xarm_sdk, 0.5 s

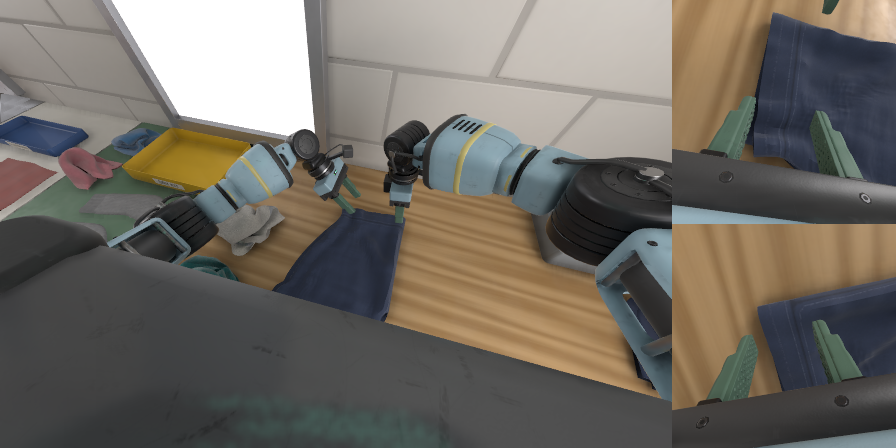R 568 -55 881, -1 -17 -98, -100 4 1, 53. L 568 80 877, -3 -67 -74, -100 4 0, 52. Base. Head 15 55. Camera 148 19 1368, 55 15 -82, 26 -97 0
right.set_servo_cartesian([567.6, -54.9, 881.1, 179.7, -10.1, -92.5])
right.set_gripper_position(406)
left.set_servo_cartesian([568.3, 79.7, 877.2, 180.0, -42.1, -92.5])
left.set_gripper_position(405)
base.move(0.0, 0.0, 0.0)
head.move(14.9, 55.1)

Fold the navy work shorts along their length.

right.set_servo_cartesian([564.7, -53.4, 836.4, 180.2, -10.0, -92.6])
left.set_servo_cartesian([564.2, 86.9, 837.9, 179.9, -41.8, -92.5])
base.move(-0.1, 0.1, 0.0)
head.move(14.8, 55.0)
